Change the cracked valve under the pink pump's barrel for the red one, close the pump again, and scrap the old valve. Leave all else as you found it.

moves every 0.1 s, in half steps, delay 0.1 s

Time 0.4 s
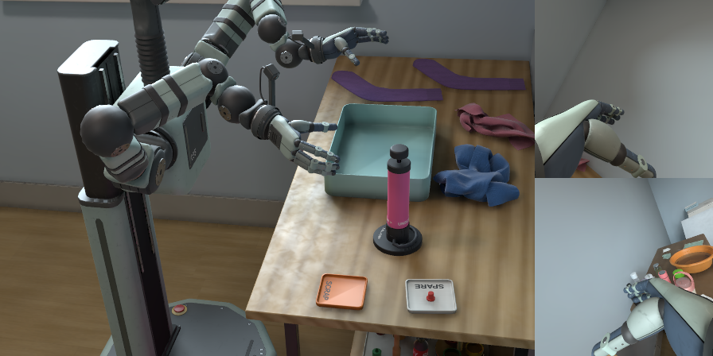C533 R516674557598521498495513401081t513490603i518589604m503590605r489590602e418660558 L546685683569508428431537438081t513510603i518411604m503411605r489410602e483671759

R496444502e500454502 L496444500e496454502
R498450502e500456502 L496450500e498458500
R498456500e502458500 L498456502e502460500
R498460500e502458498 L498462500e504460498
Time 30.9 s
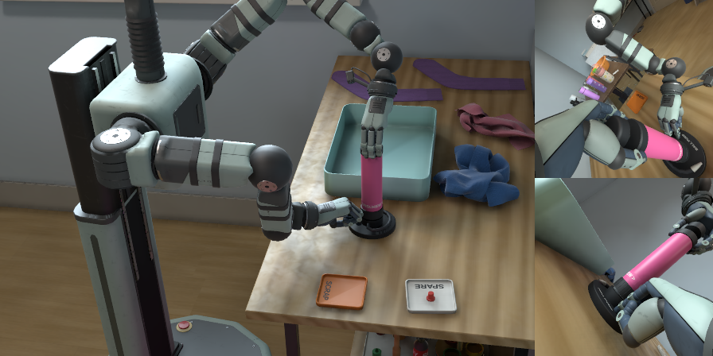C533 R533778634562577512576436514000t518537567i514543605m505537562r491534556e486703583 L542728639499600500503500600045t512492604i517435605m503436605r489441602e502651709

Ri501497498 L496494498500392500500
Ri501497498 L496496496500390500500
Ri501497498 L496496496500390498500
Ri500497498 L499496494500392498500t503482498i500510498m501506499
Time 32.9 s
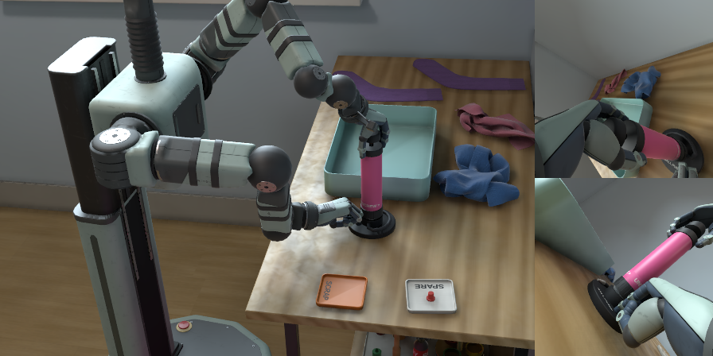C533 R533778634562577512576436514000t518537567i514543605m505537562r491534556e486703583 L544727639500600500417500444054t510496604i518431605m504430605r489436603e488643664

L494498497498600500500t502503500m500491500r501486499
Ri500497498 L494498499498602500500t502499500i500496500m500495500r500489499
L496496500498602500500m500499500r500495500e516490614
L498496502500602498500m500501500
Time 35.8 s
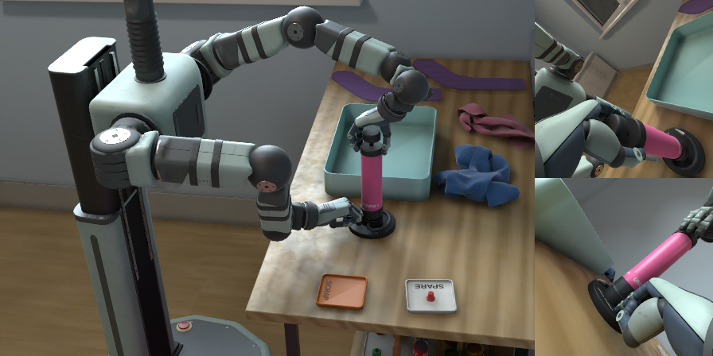C533 R533778634562577512576436514000t518537567i514543605m505537562r491534556e486703583 L543727640500600500583500444045t513488604i518431605m503431605r490435602e508666666

Ri500497498 Lt501482497i499511499m501507499r500502500
Ri500497498 L498498502t501483497
hold
Ri501497498
Ri501497498
Ri501496498 L498498502500498500500
R496510500i500496498 L498498504500486500500
Ri500496498 L495498506500468500500
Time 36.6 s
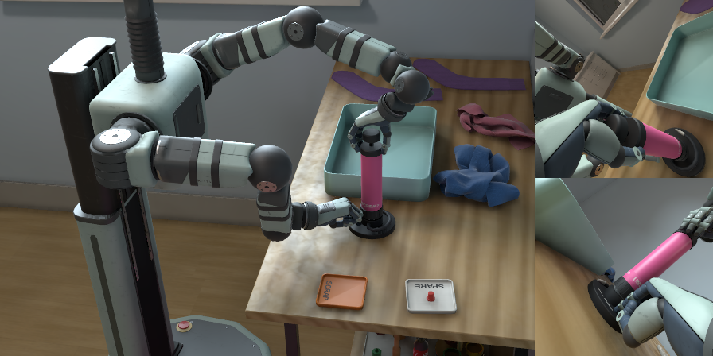C533 R533778634562577512576436514000t518537567i514543605m505537562r491534556e486703583 L543727640500600500587500451045t512489604i518431605m503431605r490437602e508666667

R496512500 L495498506500436500500
L496498504500408500500
L496498502500394500500
L494496501500392500500
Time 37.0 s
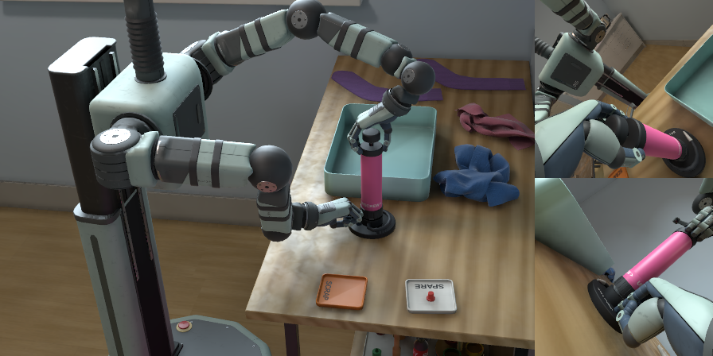C533 R533778634563577512576436514000t518537567i514543605m505537562r491534556e486703584 L543727640500600500599500513045t511489604i518432605m503432605r490437602e510663679

L494496499500392500500
L494496497500392500500
L496496498500392500500
L496496496500392500500
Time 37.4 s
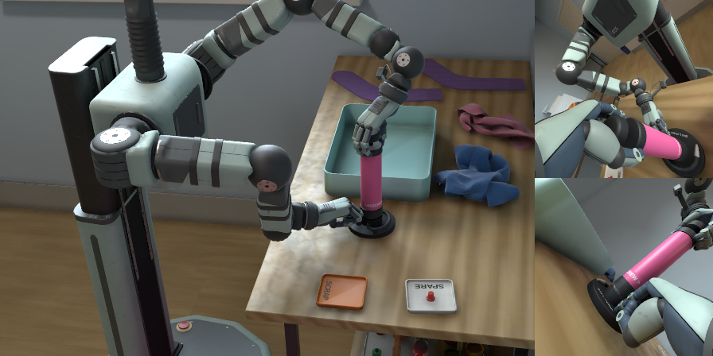C533 R533778634563577512576436514000t518537567i514543605m505537562r491534556e486703584 L542727641500600500568500573045t511489604i518432605m503432605r490437602e507655697

L496494496500392500500
L496494496500392500500e466478571
L499494494500392500500t503481497i500509499m500506499
L499494494500392500500
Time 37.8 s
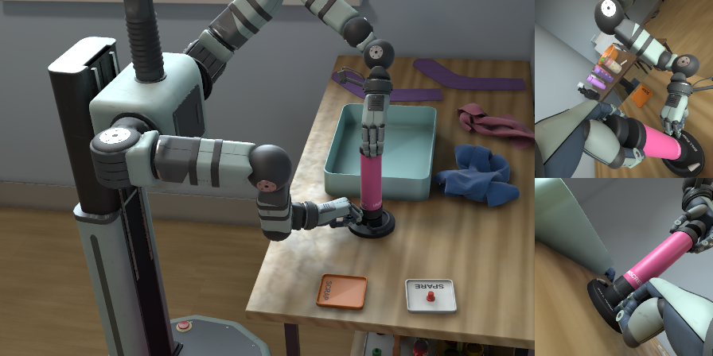C533 R533778634563577512576436514000t518537567i514543605m505537562r491534556e486703583 L542728640499600501486499599045t512489604i518432605m503432605r490437602e500650711

L499494494500394498500
L499496494500394498500
L501496494500392498500
L501496494500392500500
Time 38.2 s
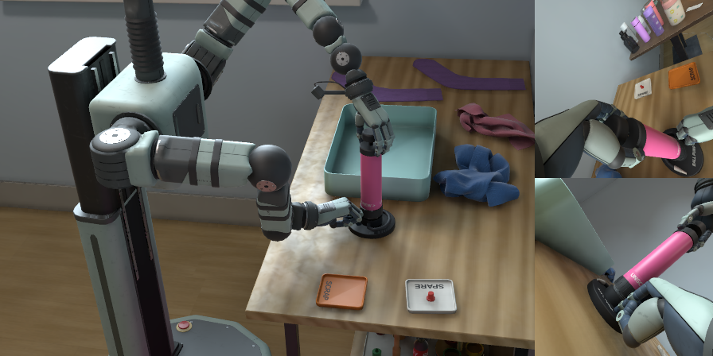C533 R533778634563577512576436514000t518537567i514543605m505537562r491534556e486703583 L542727640499600500427499568045t511489604i518432605m503432605r490437602e493642707

L503498494500394500500
L502498496500394500500t504481497i499509499
L502498496502392498500
L502500496502390500500e491514377
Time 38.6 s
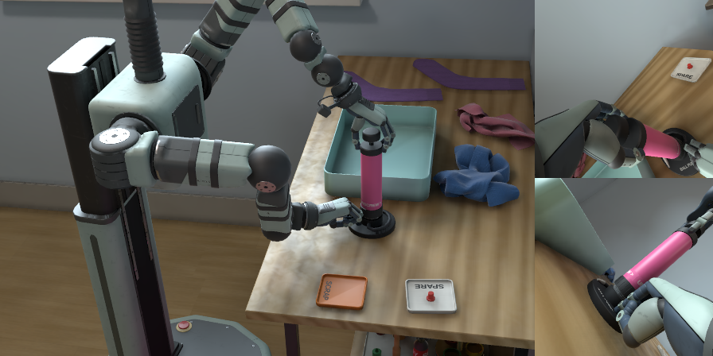C533 R533778634563577512576436514000t518537567i514543605m505537562r491534556e486703583 L543727640499600500400499497045t512489604i518432605m503432605r490437602e488637684

L504500496502392500500
L504500498500394500500
Ri501496498 L504500500500404498500
Ri501496498 L504502500502420498500t503486498i499507499m500504499
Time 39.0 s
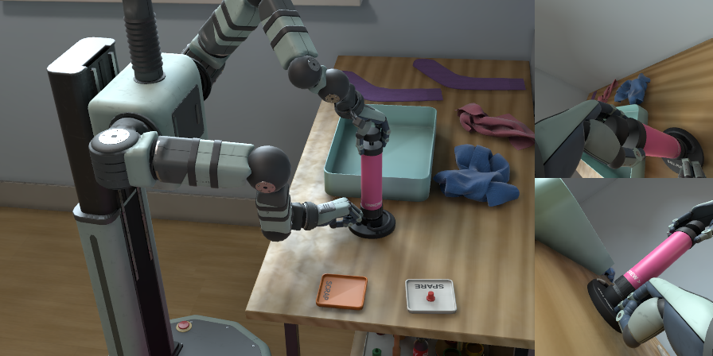C533 R533778634563577512576436514000t518537567i514543605m505537562r491534556e485703583 L543726640500600500433500425045t512489604i518432605m503432605r490437602e488644663

Ri501496498 L502502500502454500500t501495500i500502500m500501500
Ri501496498 Lt501500500i500499500m500499500
Ri500496498 Lt501501500r500499500
Ri500495498 L502500500500506500500i500499500m500499500r500498500
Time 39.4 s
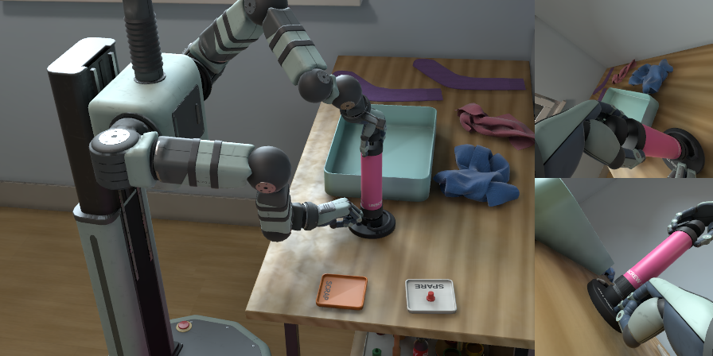C533 R533778634563577512576436514000t518537567i514543605m505537562r491534556e486703583 L543727640500600500444500417048t511491604i518431605m503431605r490437602e489648658

L500500500500526500500t501500500i500499500m500499500
L498500500498548500500t501502500i500497500m500497500r500496500
L498500500498574500500t501507500i500494500m500494500r500491500
L498498500498594500500m501495500r500490500
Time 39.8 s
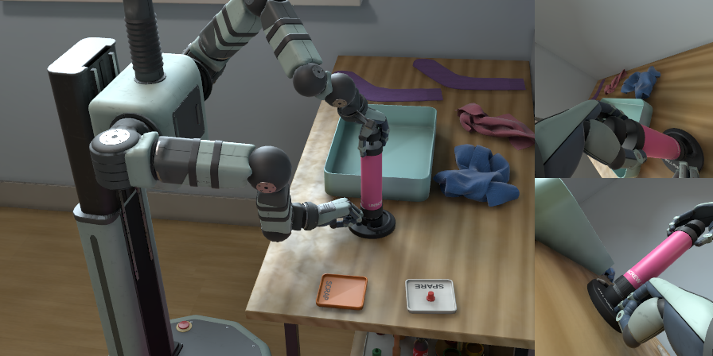C533 R533778634563577512576436514000t518537567i514543605m505537562r491534556e486703583 L544727640500600500420500440053t512494604i518428605m503428605r490432602e488642666

Ri501495498 L496496500498604500500t500504500
Ri501495498 L496498500498604500500t501500500
Ri501495498 L496498500500606500500t500499500
Ri501495498 L496498500500606498500
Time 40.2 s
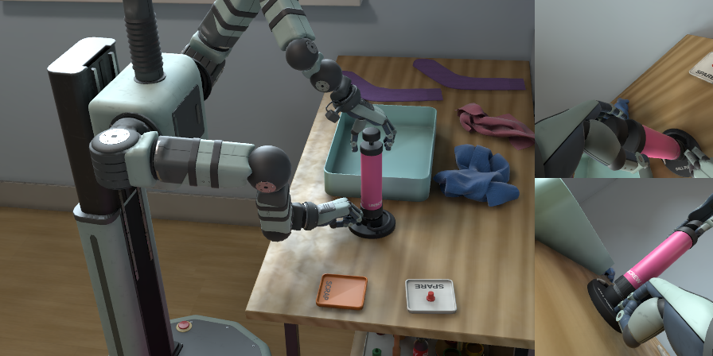C533 R533778634563577512576436514000t518537567i514543605m505537562r491534556e486703583 L543727639499600500401499513060t513497604i518425605m504425605r490425602e489637688

Ri501495498 L498496502498604498500
Ri501495498 L498498502500606500500
Ri501495498 L498498502500606500500
Ri501495498 L498500500500608500500
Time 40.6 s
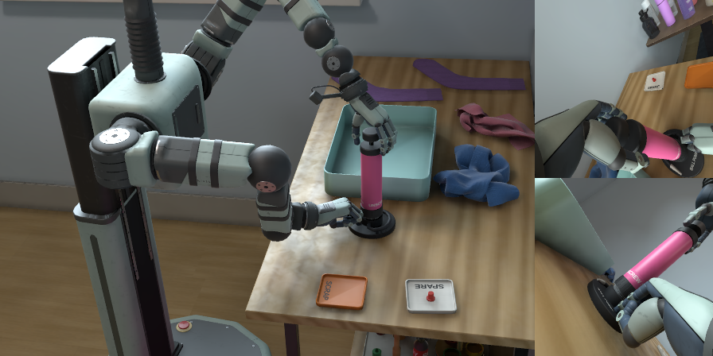C533 R533778634563577512576436514000t518537567i514543605m505537562r491534556e486703583 L542727640499600500438499578059t512497604i518425605m504425605r490425602e493643709

Ri500495498 L498500500500606498500
Ri500495498 L498500500500606498500
L498500502500606500500
Ri501495498 L498500500500608500500
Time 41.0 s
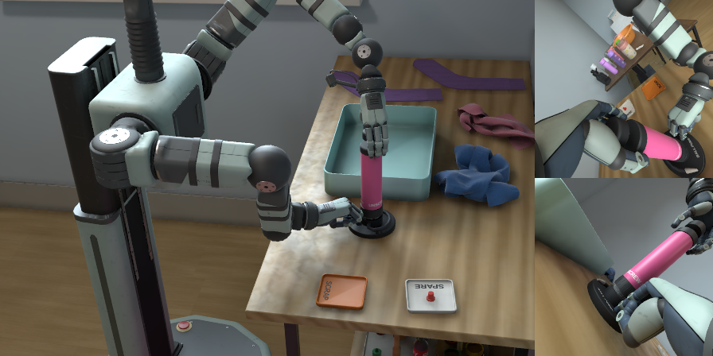C533 R533778634563577512576436514000t518537567i514543605m505537562r491534556e486703583 L542727640500600500520500598059t512497604i518425605m504425605r490425602e500650709

Ri501495498 L498500500500606500500
Ri501495498 L498502502500606500500
Ri501495498 L498502502500606500500
Ri501495498 L498502502500606500500
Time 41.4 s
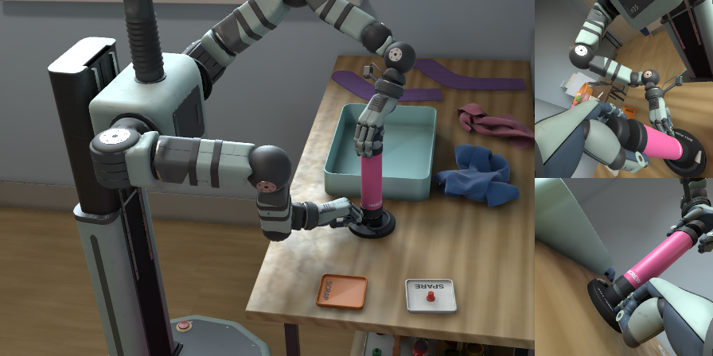C533 R533778634563577512576436514000t518537567i514543605m505537562r491534556e486703583 L542727640500600500577500563059t512497604i518425605m504425605r490425602e508656694

Ri501495498 L500500500500606500500
Ri501495498 L500500500502604500500t500497500i500502500m500502500r500502500
Ri500495498 L500500502502604500500t500494500i500506500m500505500r500505500e501532418
L500500502500604500500
